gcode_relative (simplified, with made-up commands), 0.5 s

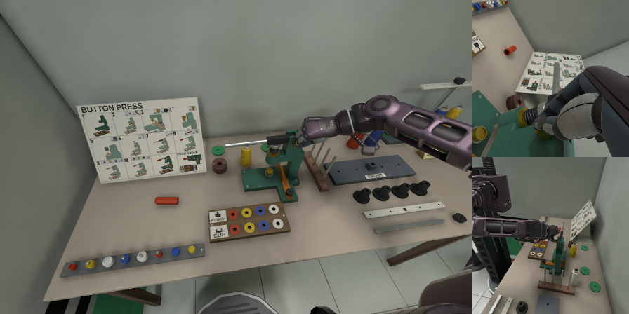R 489 -250 217, 38 26 -89, 1 96 29, 0, tips 17 36 105, 16 43 105, 6 37 53, -9 36 47, -18 35 43. Base. Camera 119 -14 602, 67 -9 -74, -14 -99 0

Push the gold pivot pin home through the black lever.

G91 G1 X2.7 Y-0.2 Z0.6
